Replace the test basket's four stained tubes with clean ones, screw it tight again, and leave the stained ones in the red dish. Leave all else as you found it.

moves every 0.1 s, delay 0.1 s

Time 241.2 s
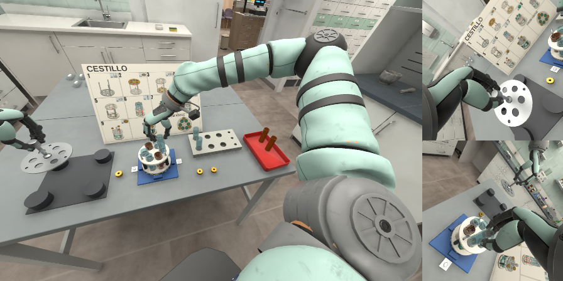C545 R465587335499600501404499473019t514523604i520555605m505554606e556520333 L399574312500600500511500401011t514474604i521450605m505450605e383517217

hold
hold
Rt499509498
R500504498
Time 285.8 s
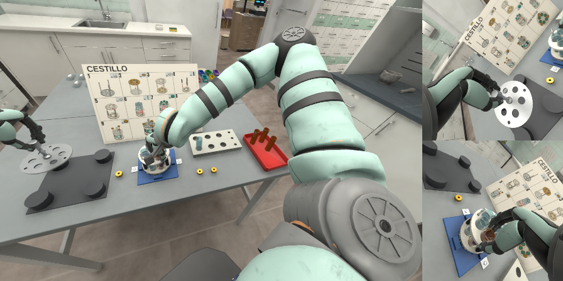C545 R464601328500600499428500570034t513516605i520563606m506562605e542520334 L399574312500600500511500401011t513473604i520451605m506450605e383518217

hold
hold
Rt500506500i500494500m500495500
R501498499
Rt500506500i500494500m500495500
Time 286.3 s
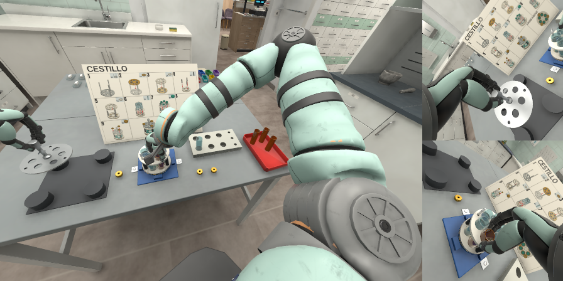C545 R463601328500600499428500570028t513519605i520560606m506560605e542520334 L399574312500600500511500401011t513473604i520451605m506450605e383518217

Rt500505500i500493500m500495500
Rt499505500i500493500m500495500
Rt500502499i500498499m500499500
Rt500507498i499498499m500499499 Lt501490497m499504498
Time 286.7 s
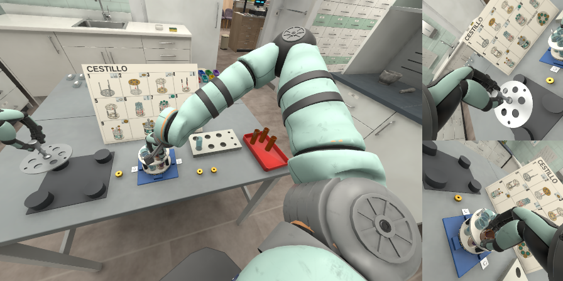C545 R463601328500600499428500570020t513521605i520554606m506555606e542520334 L399574312500600500511500401011t513473604i520451605m506450605e383518217

Rt501511497i499497498m499498498
Rt501509498i499496499
Rt501509498i499494499m500495499
hold
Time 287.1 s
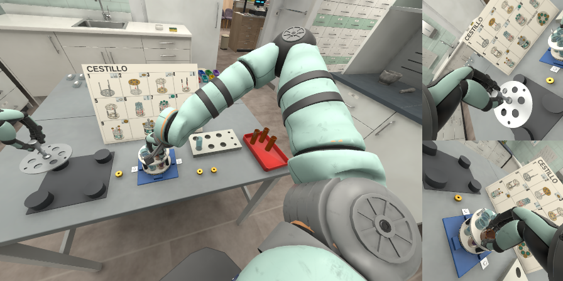C545 R463601328500600499428500570019t513523605i520555606m505556605e542520334 L399574312500600500511500401011t513474604i520451605m505450605e383518217

hold
hold
hold
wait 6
R501493499
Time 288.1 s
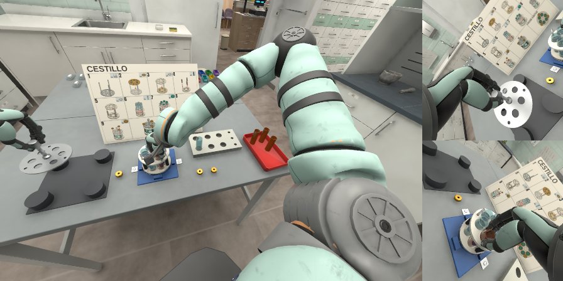C545 R463601328500600499428500570019t513523605i520554606m506555605e542520334 L399574312500600500511500401011t513474604i520451605m505450605e383518217

R501486499
R501479499
R501472499
R501463499
